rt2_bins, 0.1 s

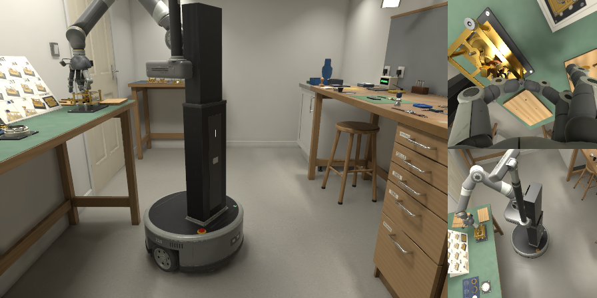R 466 317 975, 0 0 -100, 100 -10 0, 7, tips 0 -18 157, 30 94 176, 0 13 160, -30 103 173. Base. Camera -1026 1202 1130, 53 -79 -30, -83 -56 0

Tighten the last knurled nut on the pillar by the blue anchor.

0 128 128 128 128 128 128 255 128 122 131 128 128 128 128 136 134 128 126 129 128 128 128
